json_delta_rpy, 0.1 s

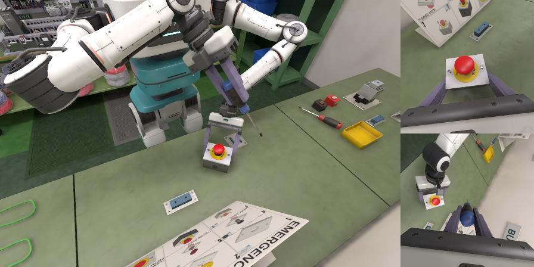R 452 28 335, 50 39 -77, 71 31 62, 35. L 429 20 31, 40 -44 -81, -74 -67 0, 101. Base. Camera 723 -274 638, -54 37 -76, 53 84 3

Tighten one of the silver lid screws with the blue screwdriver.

{"right": {"position": {"x": -3.3, "y": -4.1, "z": -5.4}, "rotation": {"roll": -2.5, "pitch": 2.2, "yaw": 0.9}, "grip": 0.00}, "left": {"grip": 0.71}}
